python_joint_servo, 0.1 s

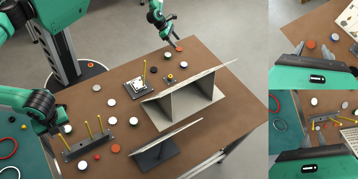R joints 93 62 -82 87 -89 101 -135, 614 -461 259, -1 -1 -100, 34 94 -1, 32. L joints 93 66 -123 120 23 -63 -78, 582 394 62, 67 24 -70, 35 -94 1, 64. Torso joints 604. Camera 1061 -548 1080, -36 42 -83, 76 65 0
right.servo_j([1.632, 1.087, -1.437, 1.520, -1.556, 1.766, -2.356])
right.gripper.move(0.032)
left.servo_j([1.615, 1.157, -2.146, 2.098, 0.403, -1.098, -1.354])
left.gripper.move(0.064)
torso.move(0.604)

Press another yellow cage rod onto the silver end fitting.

right.servo_j([1.605, 1.104, -1.439, 1.550, -1.555, 1.737, -2.343])
